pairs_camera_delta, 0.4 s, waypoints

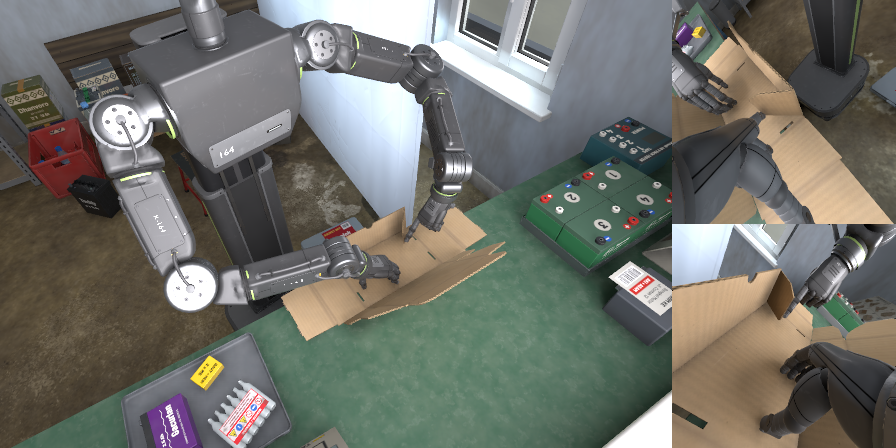R 102 139 985, 8 65 76, 89 -38 24, 56, tips 12 4 104, 18 72 105, 3 73 105, -10 74 102, -24 76 92. L 266 -1 1055, 43 41 81, 74 -67 -6, 81, tips 15 26 96, 17 -126 73, 4 -34 54, -8 -32 50, -20 -31 45. Base. Camera 1616, -8 -65 -75

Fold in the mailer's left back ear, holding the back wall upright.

R: position x=-1 y=+9 z=+7 rotation rx=-0.2 ry=-0.2 rz=+0.3 grip=-1 thumb thumb_x=+1 thumb_y=+2 thumb_z=+1 index index_x=+0 index_y=+1 index_z=+0 middle middle_x=+0 middle_y=+1 middle_z=+0 ring ring_x=+0 ring_y=+0 ring_z=+0 little little_x=+0 little_y=-1 little_z=+0 | L: position x=+52 y=-35 z=+22 rotation rx=-0.5 ry=-2.7 rz=-3.4 grip=-1 thumb thumb_x=+0 thumb_y=+1 thumb_z=-1 index index_x=+5 index_y=+5 index_z=+8 middle middle_x=+0 middle_y=+0 middle_z=+0 ring ring_x=+0 ring_y=+1 ring_z=+0 | base forward=+0 left=+0 turn_left=+0.0
